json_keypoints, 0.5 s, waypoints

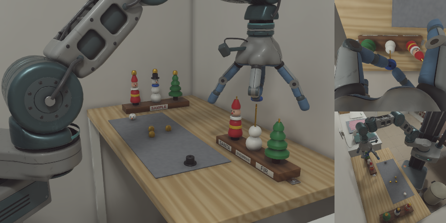R 504 -430 143, 0 0 -100, 100 10 0, 18, tips 0 -18 127, 107 0 151, 0 19 128, -107 0 150. Camera -289 -586 370, 85 43 -30, 44 -90 -2
{"arm": {"points": [504.5, -429.8, 262.6, 485.2, -431.8, 142.7, 523.3, -428.0, 142.6], "thumb": [0.0, -18.5, 127.1], "index": [107.3, 0.0, 150.5], "middle": [0.0, 18.8, 127.9], "ring": [-107.1, 0.0, 150.3]}}

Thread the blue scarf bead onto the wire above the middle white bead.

{"arm": {"points": [504.2, -429.8, 257.6, 492.3, -431.5, 137.6, 515.7, -429.2, 137.6], "thumb": [0.0, -16.7, 125.6], "index": [107.0, 0.0, 150.7], "middle": [0.0, 15.8, 125.7], "ring": [-106.8, 0.0, 150.5]}}
